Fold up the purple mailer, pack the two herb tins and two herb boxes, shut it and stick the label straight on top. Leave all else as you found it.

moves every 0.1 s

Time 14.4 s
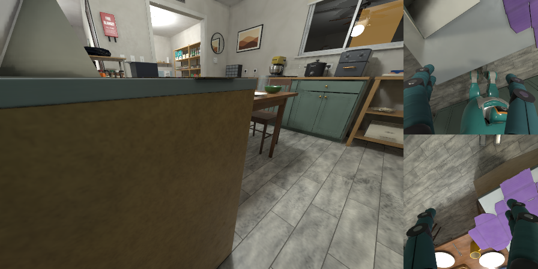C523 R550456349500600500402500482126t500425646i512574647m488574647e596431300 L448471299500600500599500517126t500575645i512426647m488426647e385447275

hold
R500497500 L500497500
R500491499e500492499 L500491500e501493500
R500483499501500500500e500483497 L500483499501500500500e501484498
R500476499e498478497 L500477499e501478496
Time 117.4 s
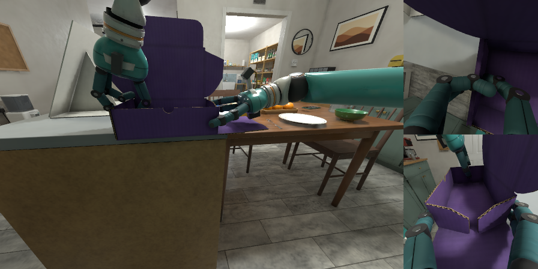C523 R504524336404527488488500599126t500428646i512576645m488575646e607503285 L451520329460588525591534525001t500529643i512520597m488503637e408461281

Rt500521505 L502502500499499503500e509494503
Rt500517505i500487505m500481506 L502504501499499504500e510494504
Rt500515504i500489504m500483505 L501508500e507497503
Rt500513504i500490504m500485505 L501510500500499501500i500503501e504500502
Rt500520505i500484505m500478506 L501513500i500505501
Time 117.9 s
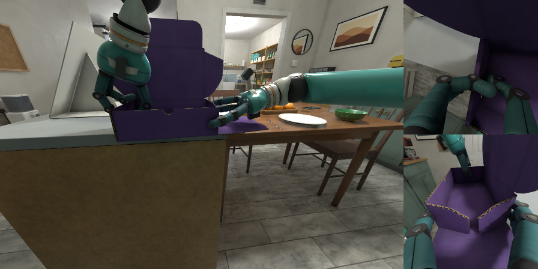C523 R504525336404527489488500599126t500428646i512577645m488576645e606503285 L451521329456587524589538527001t500529643i512520596m488503637e411458282

Rt500521505i500483505m500476506 L501514500i500506501
Rm500476507 L501516500i500508499
Li500508498
Rt500523506i500482506m500475507 Li500508498
Rt500524506i500481506m500474507
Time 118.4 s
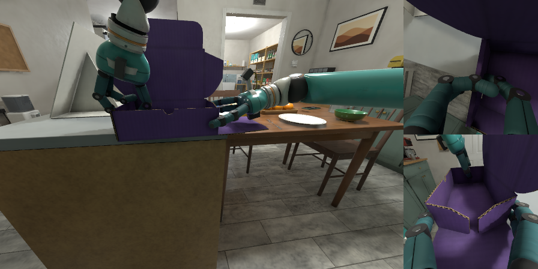C523 R504525337404527489488500599126t500428646i512576645m488576645e606503285 L451521329457587525589536528000t500530643i512523597m488504636e410458282

hold
Rt500522505i500482506m500475507
Rt500510503i500491503m500488504 L503514501497501502500
Rt500499500i500501500m500501500 L503509501498501500500
Rt500498500i500502499m500502499 L503505501499501499500
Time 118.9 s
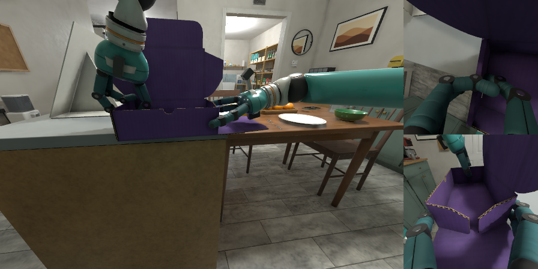C523 R504524337404527488488500599126t500428646i512577644m488577645e607503285 L451521329459588525590535527000t500531643i512523598m488504636e408457282

L504501501499502498500
L503500501499502498500i500495499
L501499500i500491502
Li500491502
Rt500503501i500497501 Li500492502
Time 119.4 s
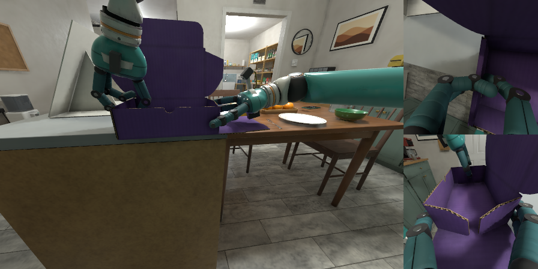C523 R504524336405527488487500599126t500423645i512581642m488580644e606503285 L452520329463589526592531525001t500530643i512520597m488504636e407457280

Li500500501
Rt500504501i500496501 Li500503500
Rt500504502i500496502m500498501
Rt500501500i500499500m500497501
Rt500504501i500498501m500494502
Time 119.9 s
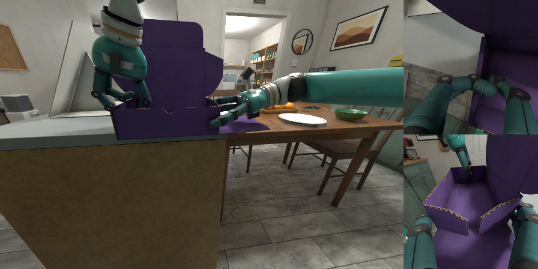C523 R504524336405527488487500599126t500424645i512581642m488579644e606503285 L452520329463589525592531525001t500530643i512521597m488504636e407457280

Rt500508503i500494503m500491504 L501502500499499501500
Rt500513504i500490504m500489504 L501503500499498504500
Rt500515505i500488505m500488505 L501505500499498505500
Rt500513504i500491504 L501507500499499504500
Rt500510504i500495503m500489504 L500510500i500501500
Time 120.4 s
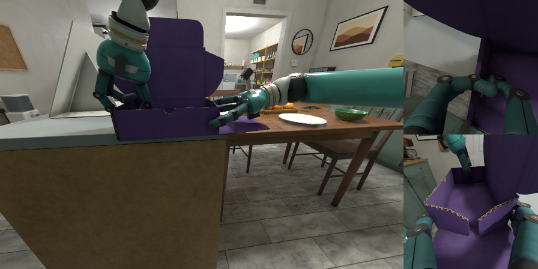C523 R504524336405527488487500599126t500427646i512577644m488577645e606503285 L452520329458587524589536527001t500530643i512521597m488503636e410457282

R499501500t500506503i500498501m500493503 L500512500i500502500
R499501499t500503501i500499500m500495502 L500513500i500504501
Rt500502501i500501500m500496502 L500514499499500501500i500505502
Rt500501500i500501499m500497501 Li500506501
Rt500499499 Li500506501
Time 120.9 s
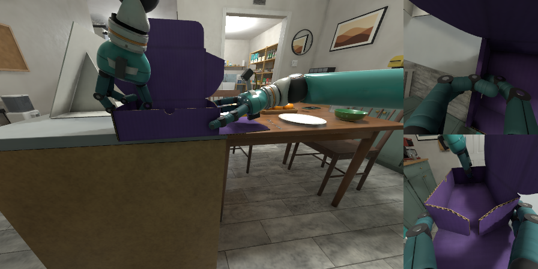C523 R504525336405527488487500599126t500426646i512581643m488579644e606503285 L452521329458587525590535527000t500530643i512522597m488504636e410458282

Rt500498499i500500499m500497501
hold
Rm500497501
Ri500500501 L501515500
hold
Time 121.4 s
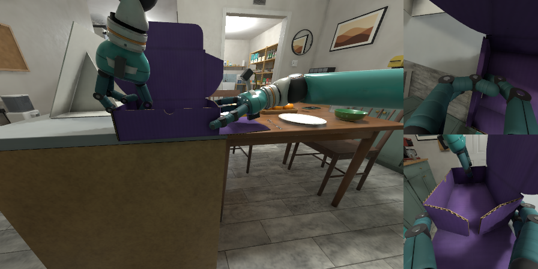C523 R504525336405527488487500599126t500424644i512582641m488580643e606503285 L451521329459587525590535527000t500531643i512523598m488504636e409458282

Rt500499500m500498501 L501512500
Rt500496498m500499500 L501509500498501501500
Rt500494497m500502499 L501505500498501500500
R500499499t500494497i500498501 L502502500499501499500
Rt500496498m500502499 L502501501499501499500
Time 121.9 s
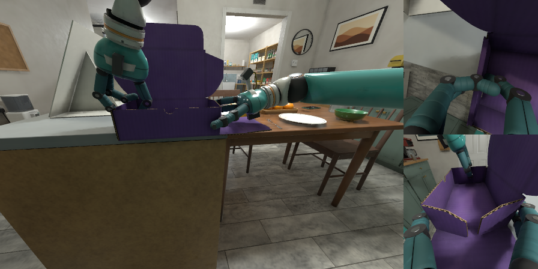C523 R504524336405527488487500599126t500419642i512584641m488581643e607503285 L452520329462589525591532526000t500532643i512525599m488505636e408457281

R500500499i500497501 L500501500499501500500i500494498
L500501500i500491501
Ri500497502 Li500491502
Ri500497502 Li500496501
Rt500501500 L500500500500499500500i500502499
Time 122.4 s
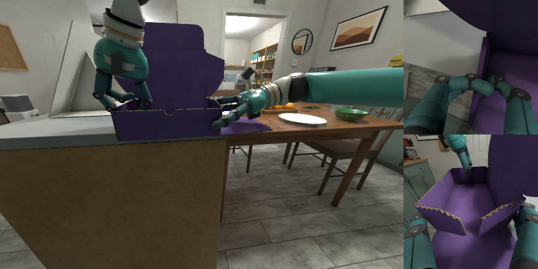C523 R504524335405527488487500599126t500416641i512584641m488582642e607503284 L452520329462589525592532525003t500531643i512517599m488504636e408457281

Ri500496502 Li500504498
Ri500496502 L500501500
Rt500501500
Ri500496502
R500501499i500495502
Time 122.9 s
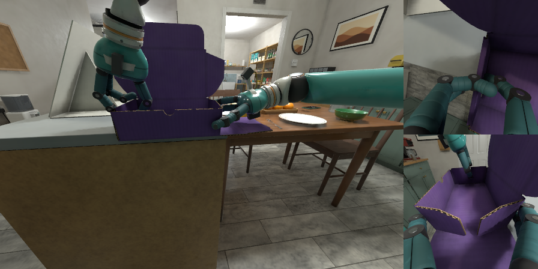C523 R504524335404527488488500599126t500417640i512583641m488582642e607503284 L452520329462589525591532525001t500531643i512521597m488504636e408457281

R500501498t500501501
Ri500496502m500497501
Rt500505503i500495503m500494503
Rt500509504i500493504m500492504
Rt500507503i500493503m500495502
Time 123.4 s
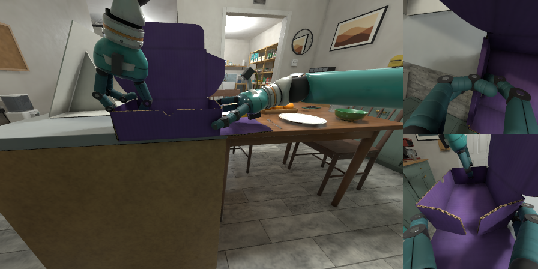C523 R504524335404527488488500599126t500419642i512582642m488578644e607503284 L452520329462589525591532525001t500531643i512521597m488504636e408457281

Rt500503502i500494503m500498501
Rt500499500i500497502 L501503500500499503500
Ri500498501m500501500 L501505500499499504500
Rt500499499i500498501 L501507500499499503500
Ri500498501 L501510500499499502500i500502500
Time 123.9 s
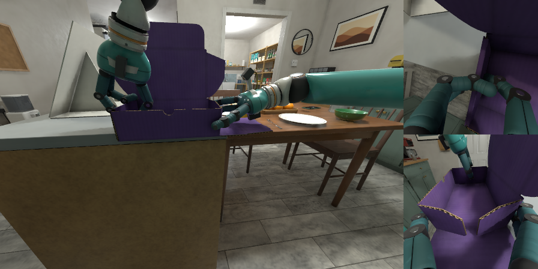C523 R504524335405527488487500599126t500418641i512582642m488579644e607503284 L452521329458588524590535526001t500530643i512520597m488503636e410458282

Rt500499499 L501512500499499502500i500503500
Rm500500499 L500513500i500504501
Ri500499500m500503498 L500514500i500505501
Rt500499500i500499500 Li500506501
Li500506501
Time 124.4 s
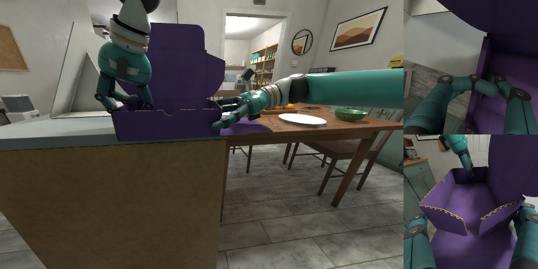C523 R504525335405527488487500599126t500417641i512583641m488582642e607503285 L452521330458587525590535527001t500531643i512522598m488504636e410458282

L501514500498500502500
hold
R500501502 L500501502500500500500
Ri500497502
Ri500497502 Li500497498
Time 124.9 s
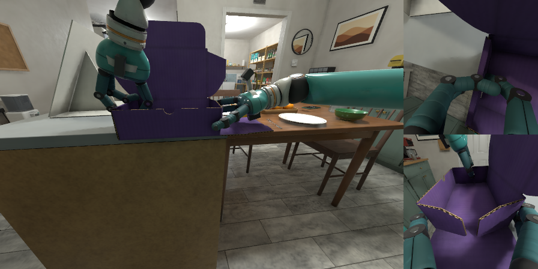C523 R504525335405527488487500599126t500417641i512583641m488582642e607503284 L452520330460588525590533527000t500532643i512525599m488504636e409458281

Ri500497502 Li500493499
Li500491501
Li500492501
L500505499499500502500i500498500
L500509498498500503500i500503499
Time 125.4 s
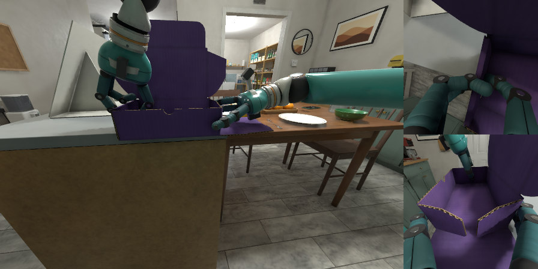C523 R504525335405527488487500599126t500417641i512582642m488582642e607503284 L452521330458587525590536527004t500531643i512516598m488504636e410458282

L500511497
L499512497498499502500i500507500
L499513498i500509498
hold
L500514498i500509498
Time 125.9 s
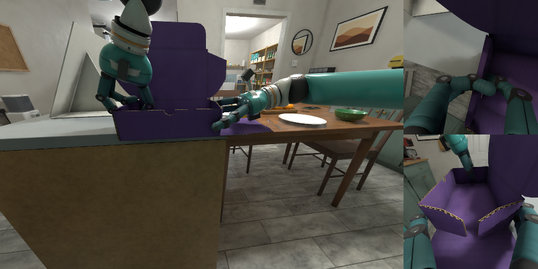C523 R504525335405527488487500599126t500417641i512583642m488582642e607503285 L452521330457587525589536528003t500533643i512520599m488505635e411458282

Li500509498
Ri500497501 Li500508497
hold
Lt500501500i500500497m500496504
Ri500496502 Lt500524499i500500495m500480510
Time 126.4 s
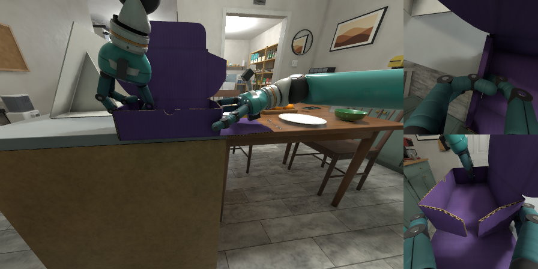C523 R504525335405527488487500599126t500417641i512582641m488582642e607503285 L452521330458587525589535528003t500534643i512522599m488505636e410458282

Li500500493
Lt500523497i500503495m500479508
Lt500506499i500507499m500483503
Lt500496501i500508498m500491501
Lt500492502i500508498m500496500
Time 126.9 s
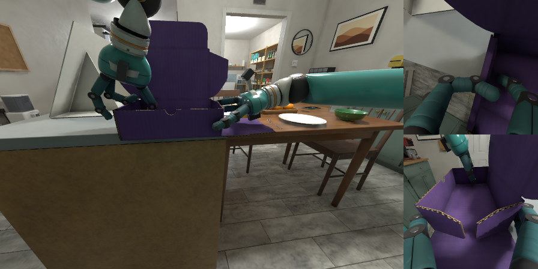C523 R504525335405527488487500599126t500416641i512581642m488582642e607503284 L451522330457587524589536528037t500554642i512522592m488478646e410459282

Ri500498501 Lt500493502i500507499
Lt500495501i500505502m500501500
Rt500502501 Lt500496500i500503505
Li500501507
Lt500498499i500499510
Rt500502501 Li500497511
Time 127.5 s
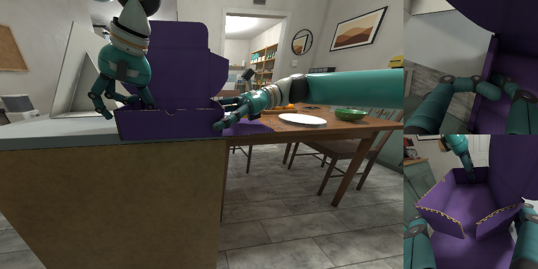C523 R504525335405527488487500599126t500416640i512581642m488582642e607503284 L452522330457587524589536528029t500547643i512523593m488479646e410459282

Rt500500499i500501500m500502499 Li500496512
R498501503 L499512500
R496501506 L496511501t500501500
R494501509 L492511503i500500508
R492501511t500500501i500501499 L490511506i500501507
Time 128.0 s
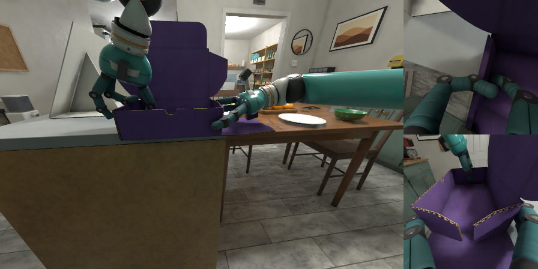C523 R503525336405527487487500599126t500415639i512583642m488584641e605503286 L452522330457587524589536527030t500547643i512521596m488479646e410458282

R492501510t500501501 L489511506i500502506
R494501508t500502502 L491511505i500502506
R501501504 L494511503
R511500499t500504503 Li500500508
R520499499t500504503 Li500497511
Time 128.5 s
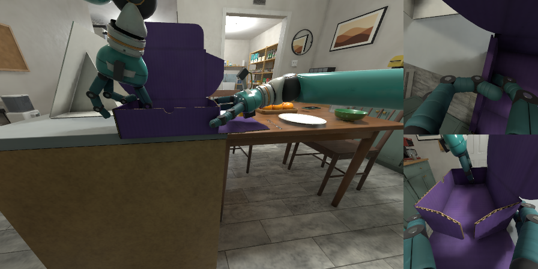C523 R502524339405527487486500599126t500414639i512584641m488584641e604503287 L449522332457587524589536527029t500547643i512524593m488479646e409459282

R526498503499501499500t500501501 Li500494514
R532496505499500498500t500499499 L497504501i500492516
R537494506500500497500e517484493 L497496501i500492516
R528495505 L498484501499500500500i500493514
R511498502500500499500 L500472501500501497500i500497506
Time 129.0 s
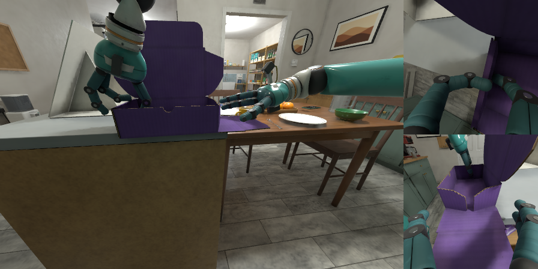C523 R520521340405530488488500599126t500415640i512584641m488584641e612498282 L448518332457587524589537527032t500547643i512517608m488479646e409456281

L504472500501504491500i500503494
L507480499502508483500i500506489
R500501500 L509487500503509479500
R500501500 L509490501503509479500i500503494
L506494500502507485500
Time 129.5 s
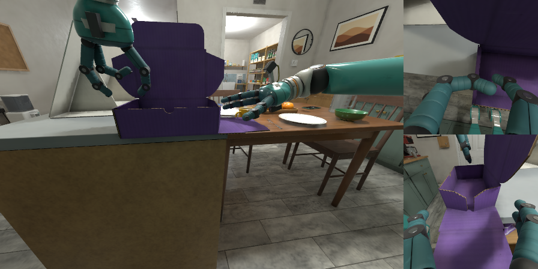C523 R520521340406531488488500599126t500415639i512584641m488584641e612498282 L453508332484594530598511517031t500547643i512521600m488479646e396454273

L502498500
hold
hold
hold
L500501500500500499500
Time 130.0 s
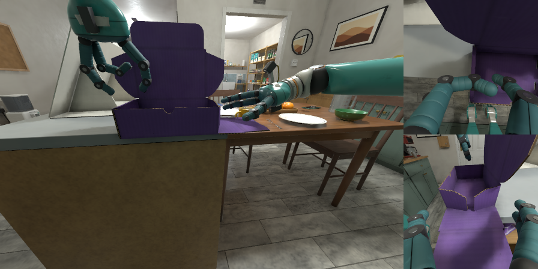C523 R520522340406531488488500599126t500415639i512584641m488584641e612498282 L454507332494595532599502512030t500547643i512521598m488479646e394454272

Rt500506504i500494504m500494504 L503500500t500514503i500487530m500503501
R503501499t500512506i500488506m500488506 L512499501t500508503i500461549
R504501499t500513505i500488505m500487505 L523498505500500502500m500503500
R503501500t500511503i500488503m500487503 L536500514500500508500t500501501
Ri500489501m500489501 L539508520501500512500t500501500
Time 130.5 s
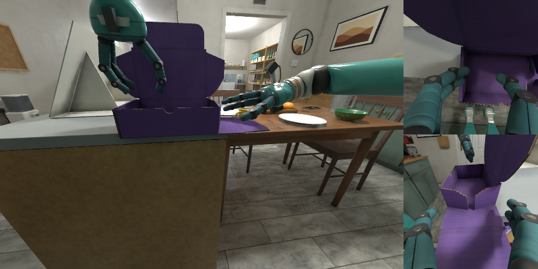C523 R521522340406531488488500599126t500428645i512571646m488571646e613498282 L464506335490594532599506512055t500556646i512487646m488482647e404454278

Rt500502500i500487500m500488500 L526526514501500509500t500500499
R500500500t500502500i500488500m500488500 L509541505500500504500t500491499i500498500
Rt500506500i500488500m500489500 L500548501t500484500
Rt500510500i500488500m500488500 L500543500t500483500
Rt500511500i500490500m500490500 L501528499t500487500
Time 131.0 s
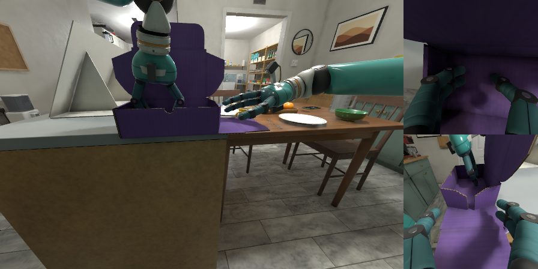C523 R521522340406531488488500599100t500436646i512553647m488553647e613498282 L470526339482593532598514512045t500544646i512482647m488482646e415464284

Rt500510500i500495500m500495500 L500514499t500488500
Rt500509500i500497500m500496500 L497516499499500501500t500488500
Rt500509500i500498500m500498500 L495517499t500488500
Rt500501500 L493517498t500488500
Rt500508501i500490500m500490500 Lt500489501
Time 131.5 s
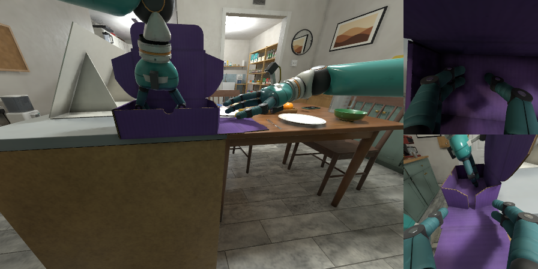C523 R521522340406530488488500599081t500449646i512547647m488546647e612498282 L472527339487593535599510512034t500534645i512482647m488482646e414465284

Rt500503500i500499500m500499500 Lt500489500
Rt500507500i500496500m500496500 Lt500488500
Rt500501499i500504500m500504500 Lt500488500
R498500501
R495501501 L490517498t500487500
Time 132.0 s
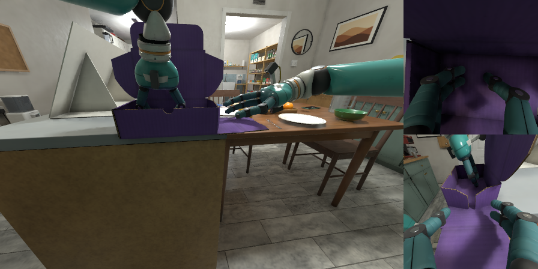C523 R521522340406530488488500599074t500453646i512544647m488544647e612498282 L473527339487593535599509512033t500532646i512482647m488482646e413465284

R493502501m500502500 Lt500493498i500504499m500504499
R492503501 Lt500482494i500512496m500512496
R492504500 Lt500471488i500520491m500520491
R491503500 Lt500469487i500521490m500521490
R490502500 Lt500480492i500513494m500513495
